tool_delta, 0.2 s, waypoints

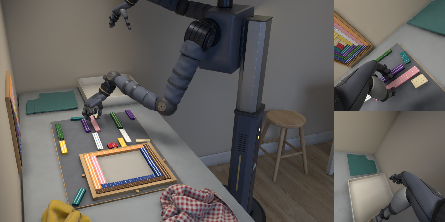R -243 374 1953, 0 100 0, -88 0 47, 96, tips 15 -12 123, 21 106 124, 4 106 125, -13 107 122, -28 104 102. L -348 755 1623, 0 100 0, 94 0 35, 27, tips 15 -26 124, 24 -68 125, 6 -68 125, -10 -40 66, -21 -39 60. Base. Camera 804, 1 40 91, 100 -1 0

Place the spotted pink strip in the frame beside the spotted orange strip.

R500500500 L500501510500500497501t500500500i500500499r500500500l501500500 B500500500
